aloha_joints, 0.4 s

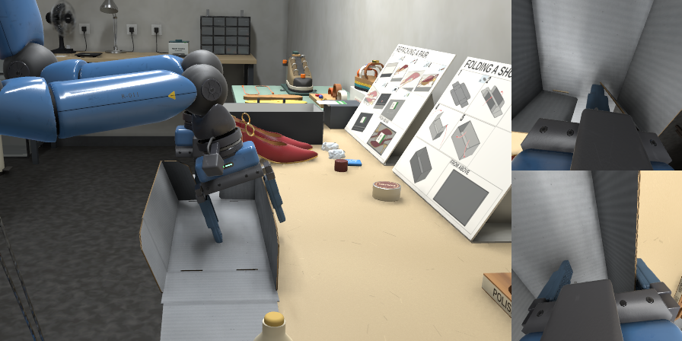R joints -24 13 82 -8 -78 -67, 549 -41 830, 32 0 -95, 95 1 32, 94. L joints -12 8 90 0 -98 -77, 473 129 827, 0 0 -100, -100 0 0, 0. Torso joints 733. Camera 493 -896 1158, 7 96 -27, 100 -7 2
[-0.217, 0.133, 1.576, -0.002, -1.711, -1.352, 0.00, -0.413, 0.222, 1.430, -0.131, -1.354, -1.161, 0.99, 0.733]

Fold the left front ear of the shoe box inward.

[-0.165, 0.140, 1.564, 0.002, -1.707, -1.402, 0.00, -0.415, 0.214, 1.415, -0.140, -1.313, -1.153, 1.00, 0.733]
